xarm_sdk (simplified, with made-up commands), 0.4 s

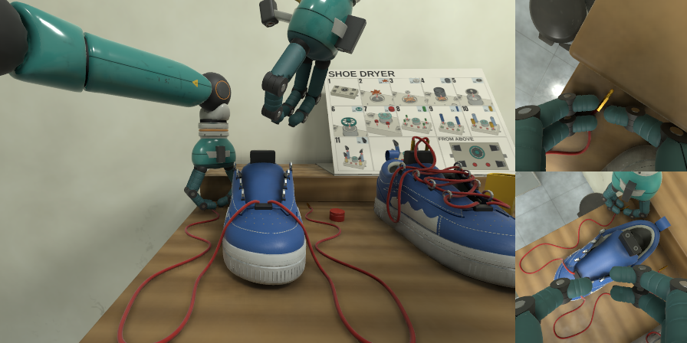R 493 -30 170, 25 34 -91, 88 -48 6, 18, tips 0 -18 129, 12 17 130, -12 17 131. L 641 87 0, -1 0 -100, 50 -87 0, 5, tips 0 12 130, 12 -11 131, -12 -11 129. Base. Head 0 10. Camera 187 0 158, 98 0 -17, 0 -100 0
right.set_servo_cartesian([493.0, -29.6, 169.9, 176.4, -24.8, 62.9])
right.set_gripper_position(118)
right.move_thumb(0.0, -17.8, 129.1)
right.move_index(11.5, 16.9, 130.5)
right.move_middle(-11.5, 17.0, 130.5)
left.set_servo_cartesian([641.4, 87.3, -0.2, -179.9, 0.3, 30.0])
left.set_gripper_position(37)
left.move_thumb(0.0, 11.7, 129.5)
left.move_index(11.5, -10.7, 130.7)
left.move_middle(-11.5, -11.0, 129.2)
base.move(0.0, 0.0, 0.0)
head.move(0.0, 10.0)

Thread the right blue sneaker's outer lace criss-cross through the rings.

right.set_servo_cartesian([493.0, -29.6, 170.1, 177.1, -25.0, 61.2])
right.set_gripper_position(120)
right.move_thumb(0.0, -17.9, 129.2)
right.move_index(11.5, 17.0, 130.4)
right.move_middle(-11.5, 17.1, 130.4)
left.set_servo_cartesian([641.5, 87.0, -3.3, -179.9, 0.3, 30.1])
left.set_gripper_position(0)
left.move_thumb(0.0, 4.1, 129.5)
left.move_index(11.5, -2.2, 130.8)
left.move_middle(-11.5, -12.0, 131.2)
head.move(0.1, 10.0)
